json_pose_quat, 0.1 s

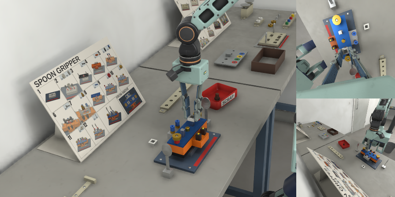R 412 28 119, 0 0 -100, 98 -22 0, 23. Base. Camera 122 1139 814, 32 -82 -48, -94 -32 -8
{"arm": {"position": [0.412, 0.028, 0.119], "rotation": [0.000, -0.780, -0.625, 0.002], "gripper": 0.023}, "base": [0.000, 0.000, 0.000]}

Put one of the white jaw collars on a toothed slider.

{"arm": {"position": [0.412, 0.028, 0.113], "gripper": 0.014}}
